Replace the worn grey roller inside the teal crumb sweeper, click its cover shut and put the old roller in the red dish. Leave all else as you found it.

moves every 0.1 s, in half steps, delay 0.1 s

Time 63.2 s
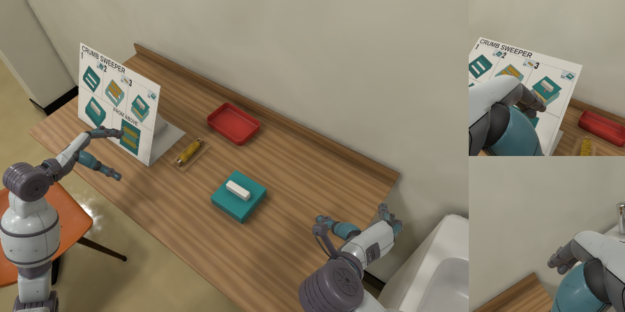C553 R555685342493562578599497512119t521486652i530630654m506630655e601690213 L398702407572566521508522403119t521513652i530370654m506370654e332768311

hold
R500496500 L500496500
R500490500e498498502 L500488500e488484497
R500480500e498492502 L500480500e477470494
R500470498e496484502 L498470498e477460492
R500462498e496476502 L498462498e479454492
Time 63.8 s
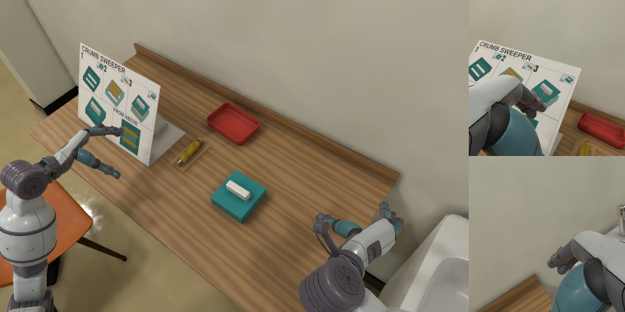C553 R555682342493562578599497512119t521486652i530630654m506630655e601689213 L398700407572566521508522403119t521513652i530370654m506370654e329765311

R500454500e496468502 L500454500e481446494
R500448500e496464504 L502448500e480442498
R500440500e497464508 L500440500502500500500e480438504
R500444500502500500500e497464506 L500442500e484442504
R498452500e498464504 L500452500e488450501
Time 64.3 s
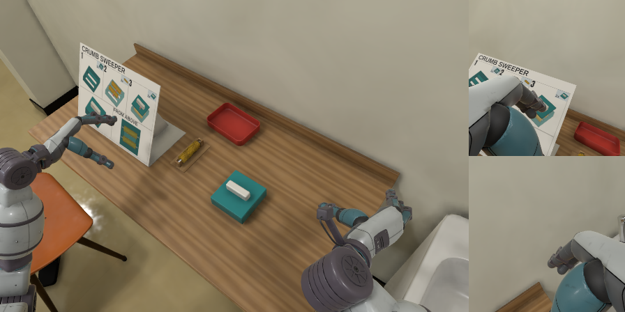C553 R555667341493562578599497512119t521486652i530630654m506630655e600681215 L397685407572566522508523403119t521513652i530370654m506370654e324750311

R500460500e498466502 L500460500e492456499
R500460500e498466502 L500462500e494458497
R500460500e498464500 L500462500e496458496
R500458500e498462500 L500458500e494454499
R500458500e498462500 L498456500e494454499
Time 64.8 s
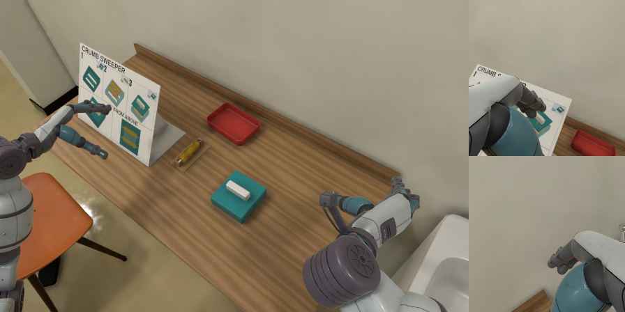C553 R555656341493561579599497512119t521486652i530630654m506630655e599672215 L398674407572566522508523403119t521513652i530370654m506370654e322738311

R500458500e498462498 L498456500e496454496
R500456500e496460498 L500456500e496452496
R500452498e496456498 L500452500e494450497
R500456498e496456496 L500454500e495452494
R500456500e496456496 L500454500e495452492
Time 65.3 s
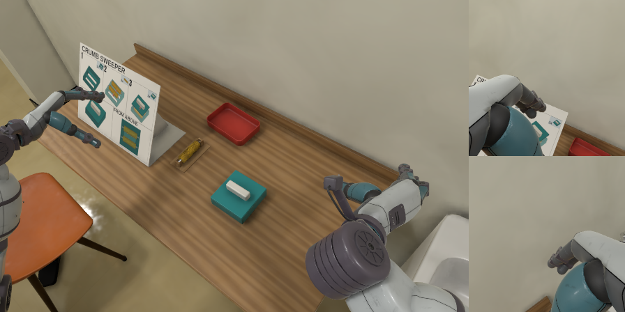C553 R555644341493561579599497512119t521486652i530630654m506630655e599661215 L397662407572565522508523403119t521513652i530370654m506370654e320725310

R500450500e496454496 L500452500e495448492
R500450500e495450494 L500450500502500500500e495446492
R500452498e495450494 L500452498e495448490
R500456498e495454492 L500456498e497450490
R500456498502500498500e493454491 L500456498e497450490
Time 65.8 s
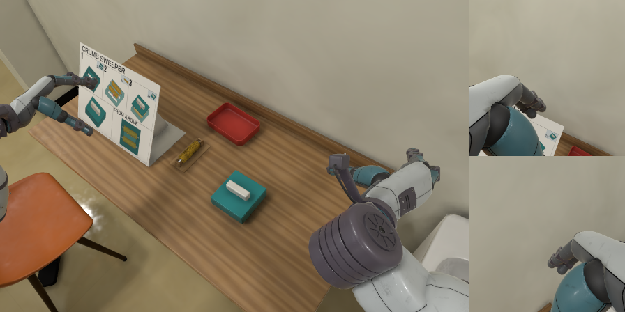C553 R555632341492561579599497512119t521486652i530630654m506630655e597649214 L397649406573565522508524403119t521513652i530370654m506370654e319711308

R500458500e493456491 L500458500e497450490
R500460500e491456493 L500460500e497450488
R500462500e491456491 L500462500e499450486
R500468500498500500500e489458489 L500468500e498452482
R502476500e488460485 L500478500498500500500e500456478
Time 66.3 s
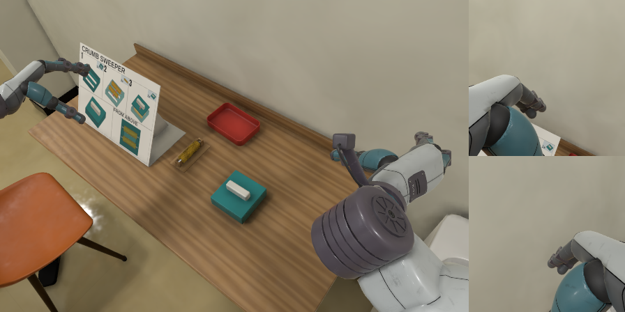C553 R555622341493561579599496512119t521486652i530630654m506630655e596637211 L397639406573565522508524403119t521513652i530370654m506370654e319698306

R502490502498500502500e491472489 L500490502e498466480
R500500502498500502500e493488495 L500502502e495480488
R500510504 L500512502496500502500
L500500502
hold
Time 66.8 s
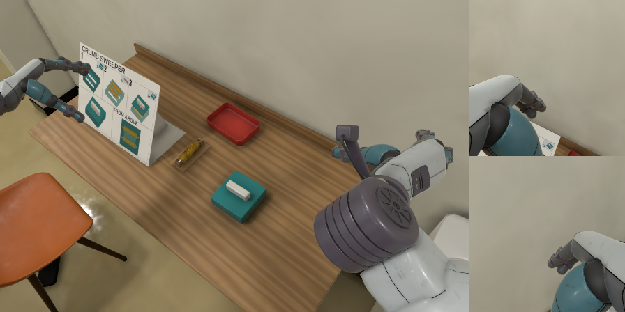C553 R555620342492562578599497512119t521486652i530630654m506630655e594632209 L397639407572566520508521403119t521513652i530370654m506370654e318691301

hold
hold
R500496498t500499500i500502500
Rt500492497i500510496m500505498
Rt500481490i500518489m500515491
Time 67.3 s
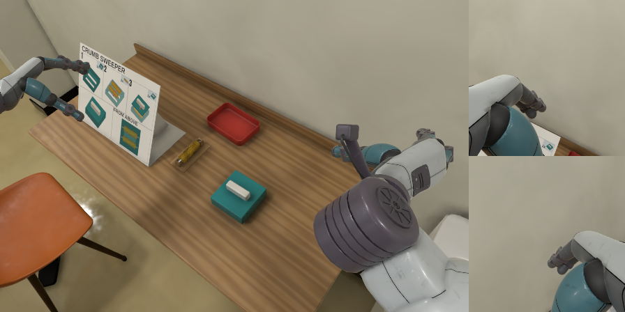C553 R555620341492562578599497512119t521486652i530630653m506630654e594632209 L397638407572566521508522403119t521513652i530370654m506370654e317691302

Rt502474483i500524483m500521485
Rt501476481i500521482m500522482
Rt498487488i500513487m500513488
Rt499493492i500507492m500510490
Rt499498496m500505495
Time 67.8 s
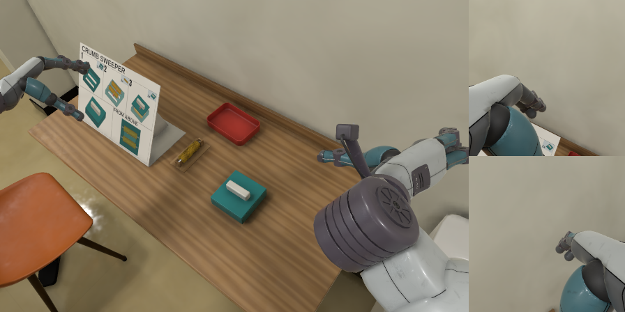C553 R555620342492562578599497512119t522457633i530657634m506655636e594632209 L398638407572566521508522403119t521513652i530370654m506370654e317691302

Rt500499498
hold
R502502498498502502500 L500500500t500497501i500503501m500503500
R507508493497504506500 L502500500t500494501i500506501m500507500
R513516487495508513500 L504502500t500491501i500509501m500510500
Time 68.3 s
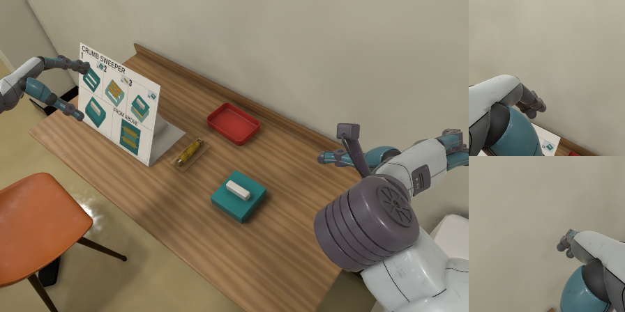C553 R555620341492562578599498511119t521456630i530660630m506660631e594632209 L397638407572566521508522403119t521512652i530372654m506371654e318691302

R516528480492510519500 L506504497t500490500i500510500m500511500
R517536474488512525500 L508506497500502502500t500489500i500510500m500511500
R513542471487512529500 L510506497t500489500i500510500m500511500
R507542471487512533500 L510506499500502502500t500489500i500511500m500511500
R503540472488512535500 L512510499500502502500t500489500i500511500m500511500
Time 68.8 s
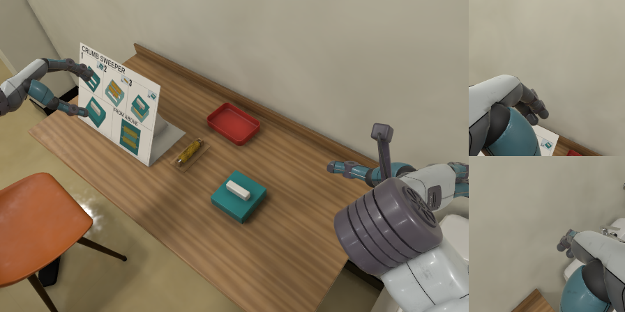C553 R559629335486567573598520501119t521456630i530660630m506660631e594631205 L399639406572567520507522403087t522496653i530388655m506388654e318691302

R501538472489514533500 L512510499500504502500t500489500i500511500m500511500
R497534472489514533500 L514510497500504504500t500492500i500504500m500503500
R495534474489514533500 L514512497t500501500i500499500m500501500
R493530475489514533500 L516512496500504504500t500501500i500501500m500502500
R491528475489514533500 L518516496t500497500i500503500m500502500
